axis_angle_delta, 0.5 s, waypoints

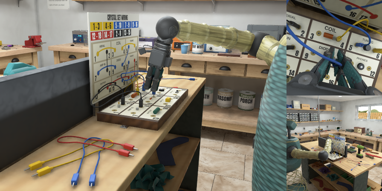R 661 -193 956, 23 8 -97, 27 -96 -2, 11. Base. Camera 52 684 1219, 57 -77 -27, -80 -60 2

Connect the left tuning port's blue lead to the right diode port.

position: 0.1 0.0 -2.0; rotation: 0.97 0.24 -0.03 0.1; gripper: 0.2
base: 0.0 0.0 0.0
